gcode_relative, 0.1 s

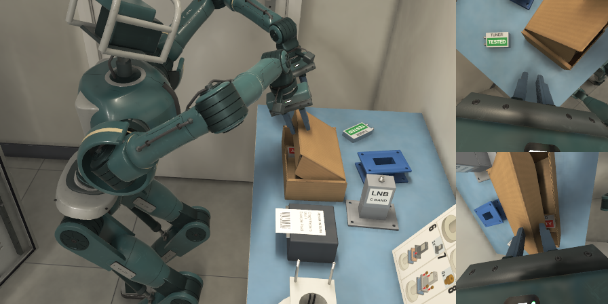R 482 23 144, 38 1 -92, -92 -1 -38, 30. L 498 193 130, 35 -19 -92, -86 -44 -24, 18. Base. Camera 359 -1038 935, -5 76 -64, 100 7 1

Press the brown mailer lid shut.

T1 G91 G1 X-3.0 Y0.0 Z-8.0 A0.1 B-3.6 C0.1 S28.6
T2 G91 G1 X3.6 Y6.9 Z2.8 A3.4 B4.2 C-4.6 S18.3
